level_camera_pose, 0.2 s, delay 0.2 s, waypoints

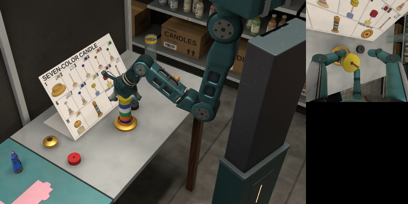R -105 955 1188, -10 82 57, 83 -24 50, 64, tips 0 -40 153, 35 20 152, -35 20 153. Base. Camera 1114, 1 64 77, 100 -1 0
R474739547490582557583476550064t500500500i500500500m500500500 B500500500

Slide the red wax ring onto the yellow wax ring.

R474731547490582557583475550072t500496500i503502500m497502500
